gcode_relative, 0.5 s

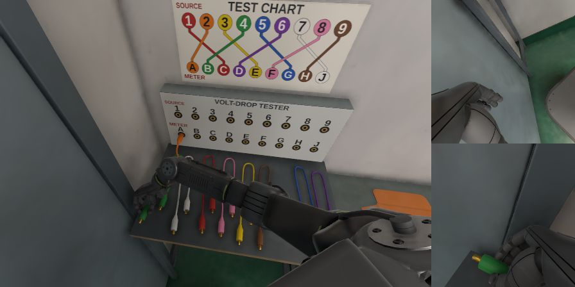R 504 47 910, -36 28 -89, 61 79 0, 16, tips 13 25 104, 20 54 105, 5 54 105, -8 36 47, -18 35 43. L 124 223 792, -34 6 -94, -94 4 34, 81, tips 13 10 103, 18 -89 104, 3 -90 105, -11 -90 102, -24 -88 86. Base. Head -26 47. Camera 124 -34 1573, 61 -30 -73, -43 -90 0

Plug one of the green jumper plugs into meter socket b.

T1 G91 G1 X-16.4 Y-12.8 Z26.8 A4.6 B9.6 C-16.9 S0.0
T1 M100 (thumb) 0.0 7.7 -3.3
T1 M100 (index) -0.9 -4.5 -1.9
T1 M100 (middle) -0.5 -4.0 -2.2
T2 G91 G1 X0.1 Y0.3 Z-0.1
